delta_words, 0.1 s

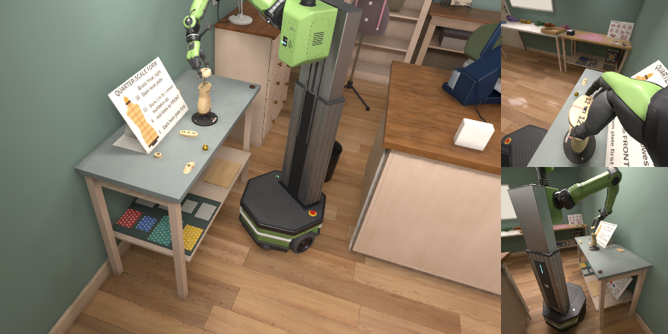R -169 766 1615, 45 88 -14, -29 0 -96, 51, tips 16 3 124, 15 94 126, 7 45 63, -10 44 55. Base. Camera 1811, 4 64 77, 100 -6 0

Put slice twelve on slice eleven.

R right 1 down 17 close 15t500511500i500487501r500500500 B500500500
